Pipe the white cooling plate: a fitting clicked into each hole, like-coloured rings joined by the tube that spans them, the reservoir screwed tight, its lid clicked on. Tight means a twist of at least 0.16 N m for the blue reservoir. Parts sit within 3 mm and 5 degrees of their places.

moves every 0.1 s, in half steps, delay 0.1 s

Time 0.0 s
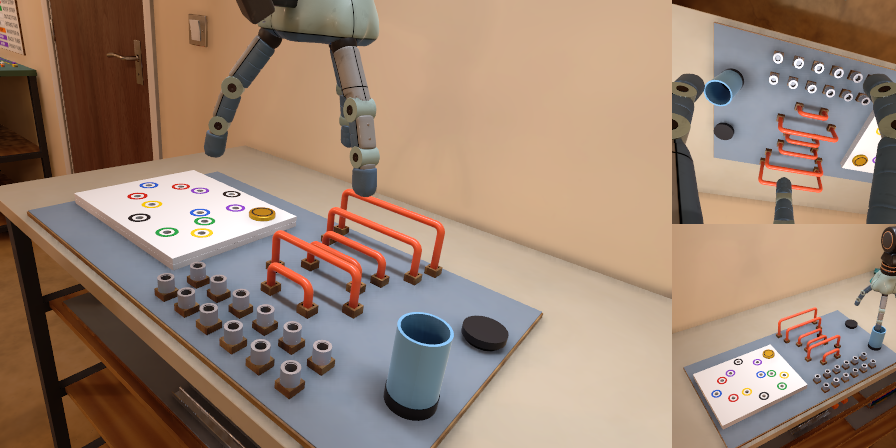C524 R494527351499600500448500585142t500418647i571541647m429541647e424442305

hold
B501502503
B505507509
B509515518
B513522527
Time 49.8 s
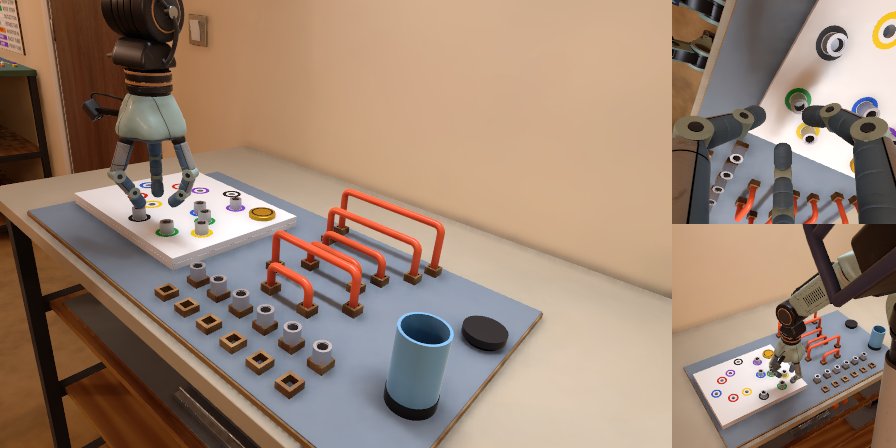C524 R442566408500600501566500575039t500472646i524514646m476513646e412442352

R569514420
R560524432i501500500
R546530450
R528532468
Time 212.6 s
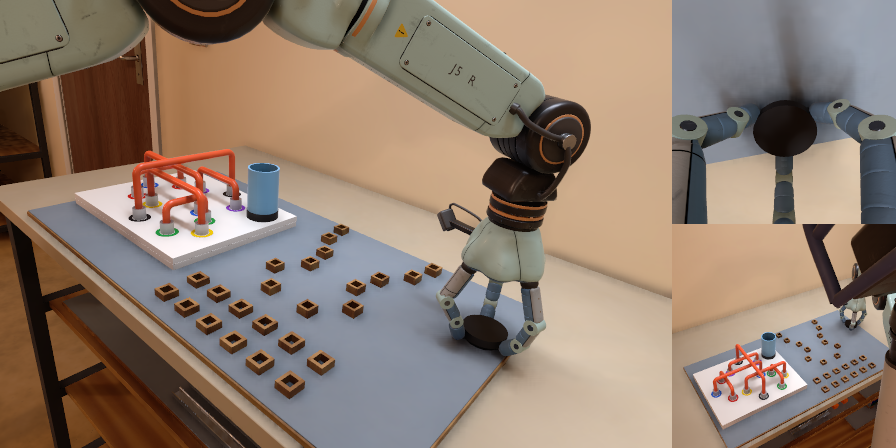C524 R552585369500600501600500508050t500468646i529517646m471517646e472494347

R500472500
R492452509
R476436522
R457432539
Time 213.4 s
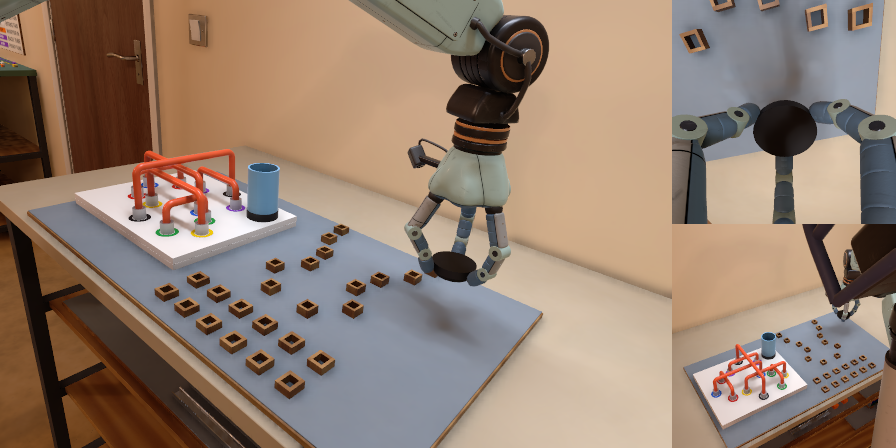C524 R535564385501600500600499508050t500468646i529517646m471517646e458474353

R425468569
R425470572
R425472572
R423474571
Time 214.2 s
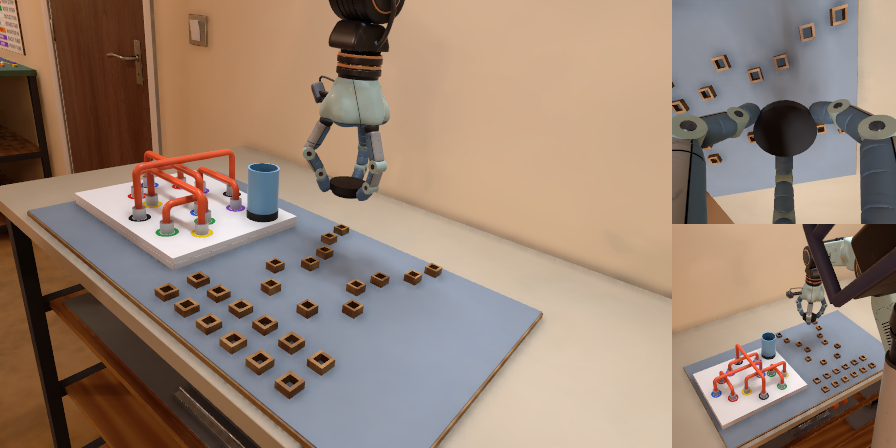C524 R503553414501600500600499508050t500468646i529517646m471517646e438460363

R422484572
R422486572
R423488571
R428494566
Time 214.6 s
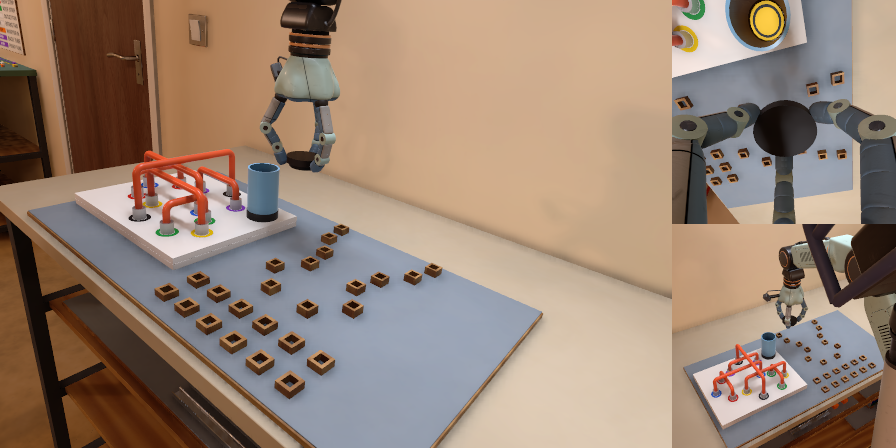C524 R486550430501600500600499508050t500468646i529517646m471517646e431459368

R439502558i483492494m516491494
R457510542
R475516523
R492514509
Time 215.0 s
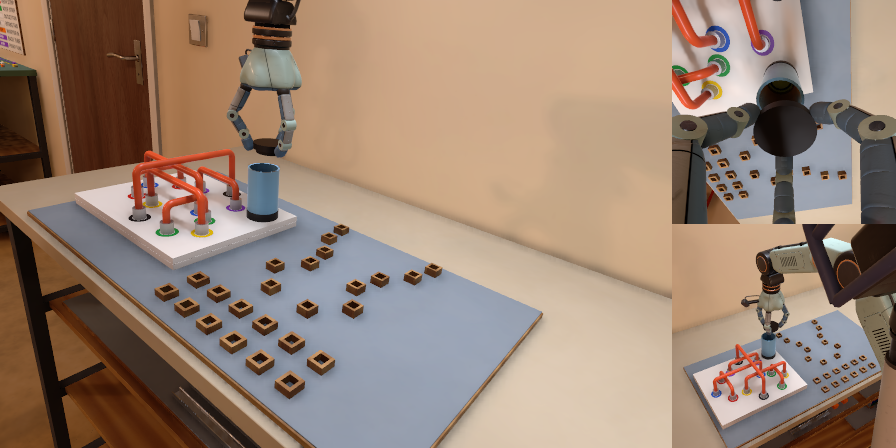C524 R474551441501600500600499508050t500468646i529517646m471517646e427460373

R499508501
hold
hold
hold
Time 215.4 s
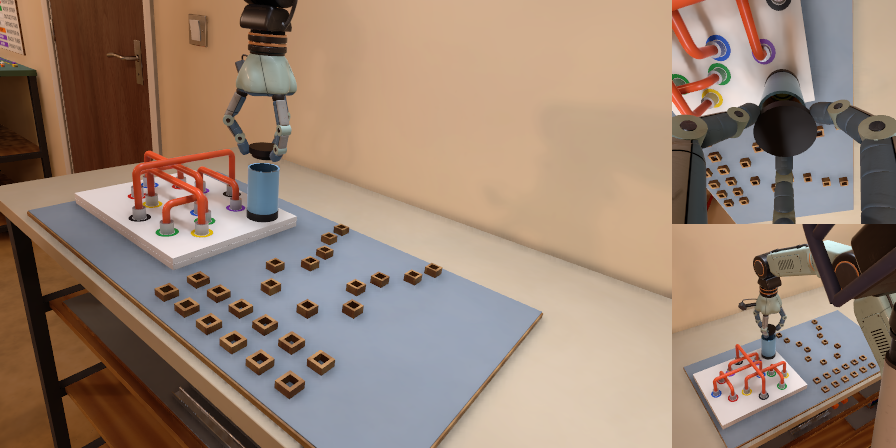C524 R474552441500600500600500508050t500468646i529517646m471517646e427461373

R499514499t500517495i478487491m522488491
R496526496t500518494i476486490m524487490
R497526497
R499520499i476486489m524487489
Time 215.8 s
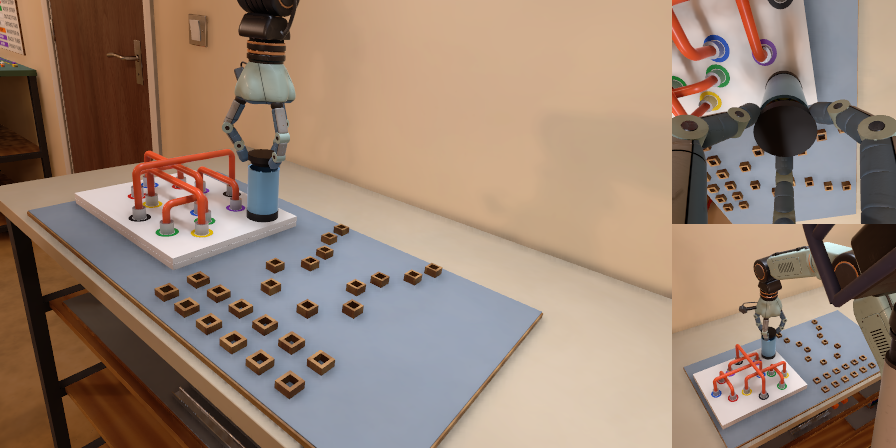C524 R473557441500600500600500508049t500468646i529517646m472517646e428461374

R500520500
R500518500
R500516500
R500518500
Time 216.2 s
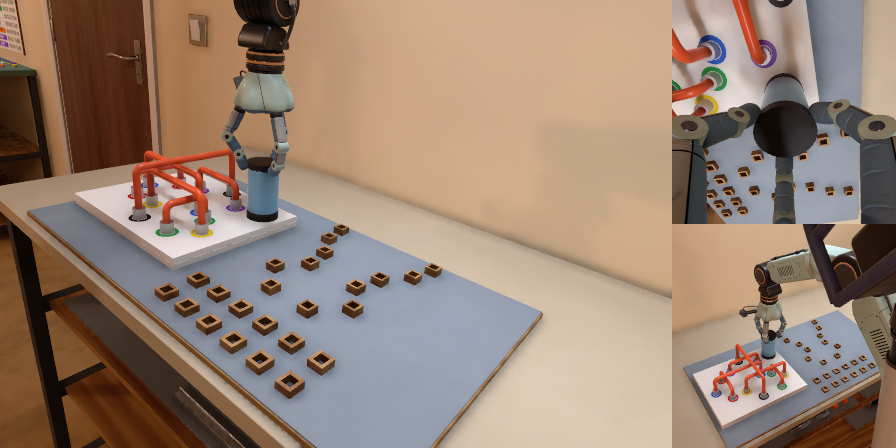C524 R473559441500600500600500508049t500469646i529516646m472517645e428462374

R500506500
R499494501
R499494501
R500494500
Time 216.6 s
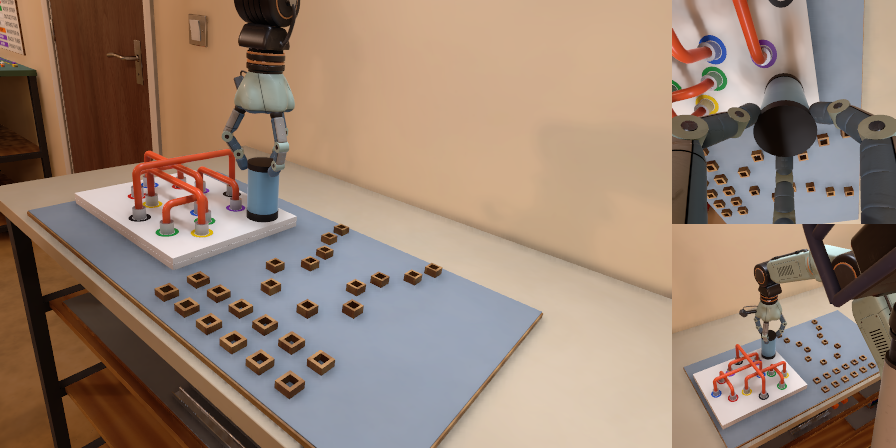C524 R473559441500600500600500508049t500468646i529517646m472517646e428462374

hold
hold
R500500500
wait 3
R500498500t500511497i485492495m515492495
R500496500t500502500i497499500m503499500
R499494501t500498500i501501500m499501500
Rt500496500i503502500m497502500
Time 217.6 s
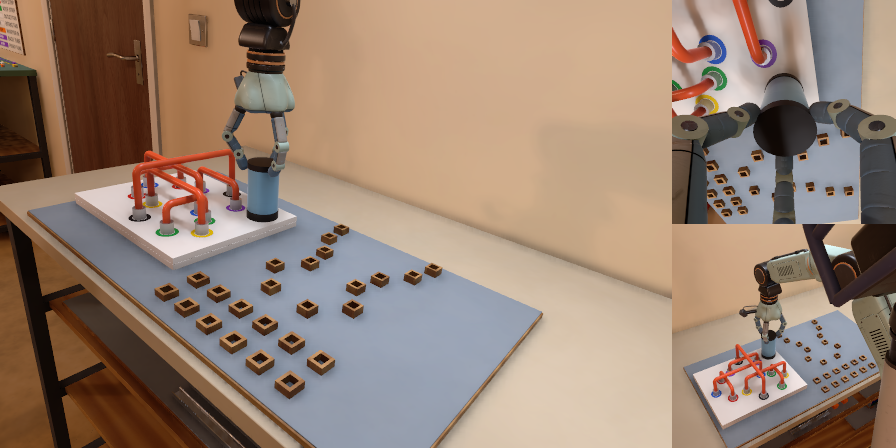C524 R473559441500600500600500508051t500467647i530517646m471517646e428462374

Rt500492499i507504499m494504499
Rt500483500i515508500m485508500
Rt500486500i512507500m487507500
Rm492504500
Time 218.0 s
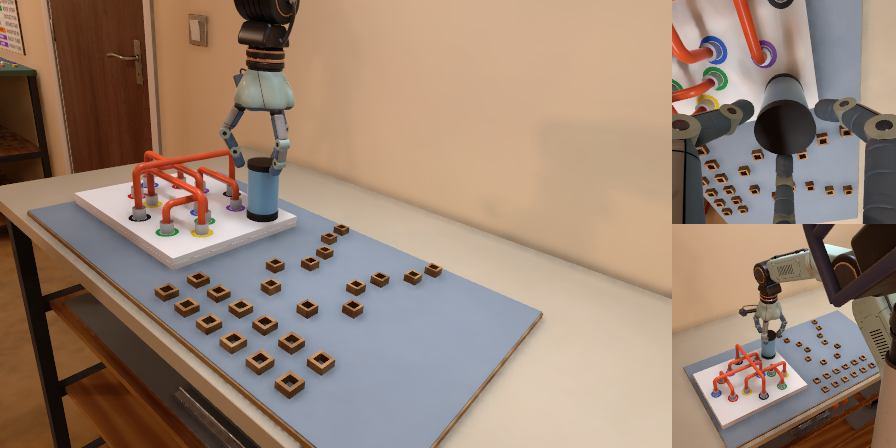C524 R473558441500600500600500508074t500455646i539522646m461523646e428462374

hold
hold
R500492500
R500476500
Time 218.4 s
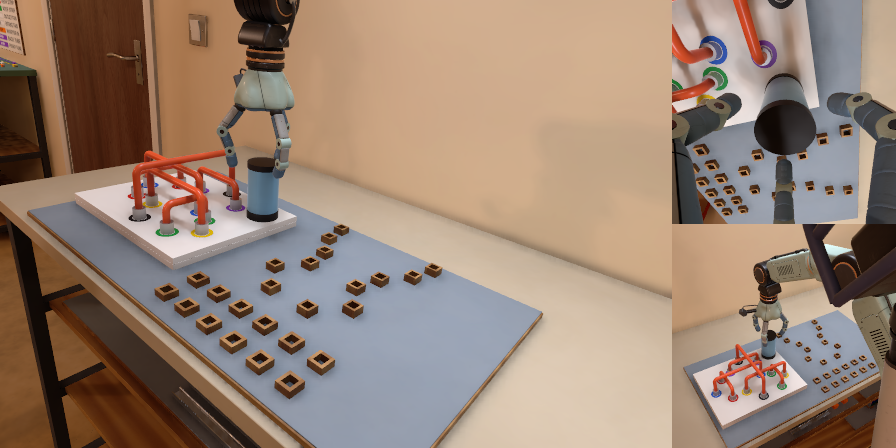C524 R473558441500600500600500508084t500450646i544525646m457525646e428462374

R494456492
R480434478
R464426460
R447438440
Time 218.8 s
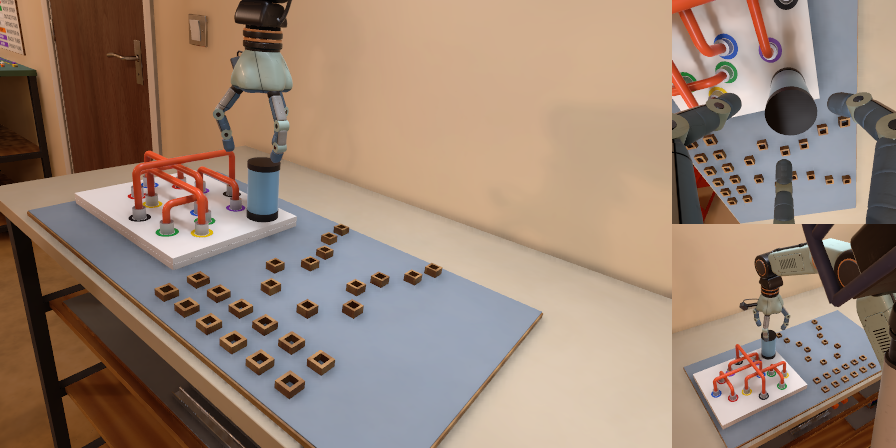C524 R470547438500600500600500508085t500450646i544525646m457525646e423454367

R441454432
R444466437
R455478451
R468488467
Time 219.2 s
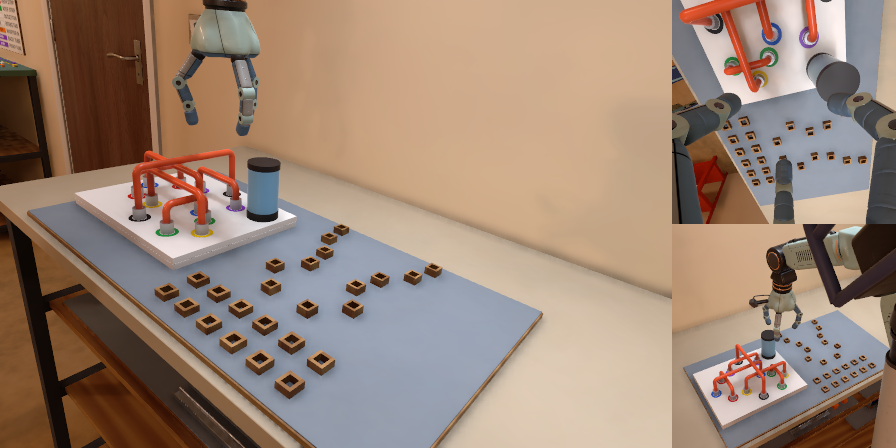C524 R458537424501600501600499508085t500450646i544525646m457525646e413443353

R483494481
R493498490
R499500499
hold
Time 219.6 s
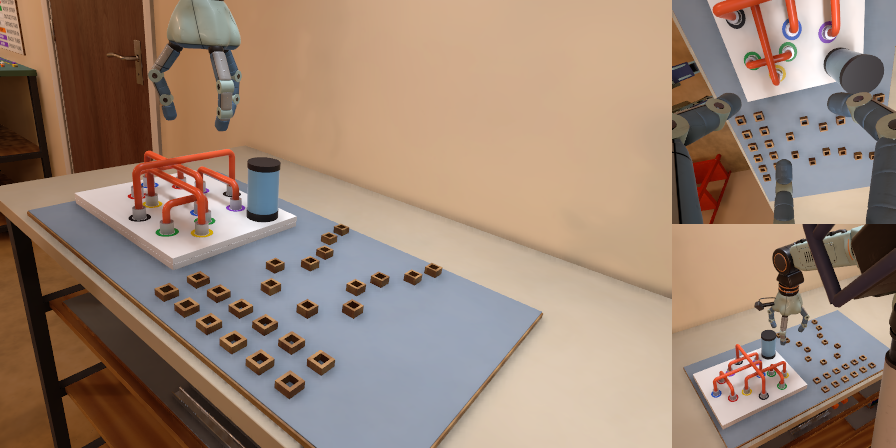C524 R455536420500600500600500508085t500450646i544525646m457525646e411442351

hold
hold
hold
hold
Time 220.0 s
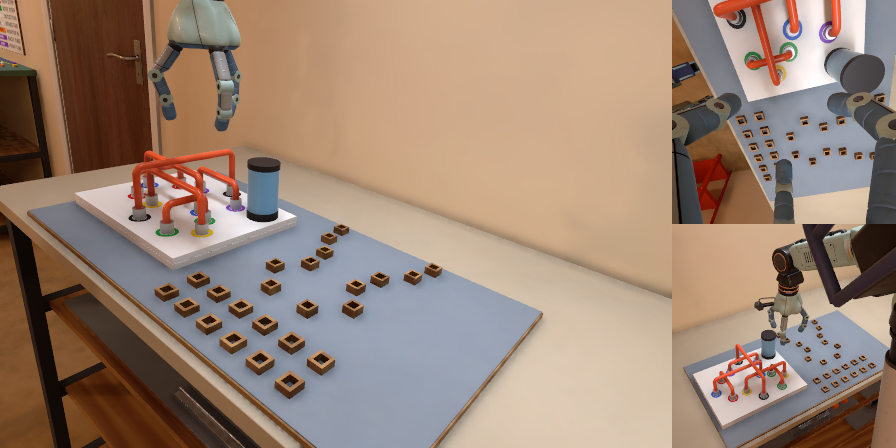C524 R455536420500600500600500508085t500450646i544525646m457525646e412442351

hold
hold
hold
hold
